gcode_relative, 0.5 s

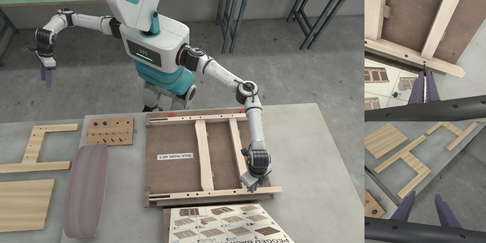R 495 -418 1057, 47 -17 -87, -34 -94 0, 54. L 417 761 944, 12 25 -96, -90 44 0, 6. Base. Camera 731 573 1911, -41 -25 -88, -51 86 0

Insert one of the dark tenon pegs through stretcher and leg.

T2 G91 G1 X1.0 Y0.5 Z-2.6 A0.0 B0.0 C0.0 S0.0
